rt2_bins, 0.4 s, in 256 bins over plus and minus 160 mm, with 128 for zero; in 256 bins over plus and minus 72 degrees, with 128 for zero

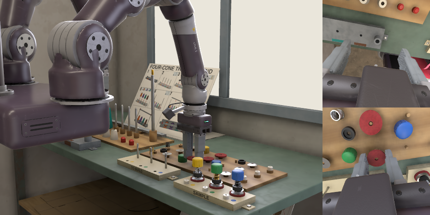R 459 -116 43, -1 0 -100, 1 -100 -1, 35. L 396 311 190, 0 0 -100, 0 -100 0, 94. Base. Camera -360 -944 385, 63 75 -17, 76 -65 -1

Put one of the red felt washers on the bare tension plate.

0 97 183 152 127 128 128 173 128 128 128 128 128 128 0 128 128 128
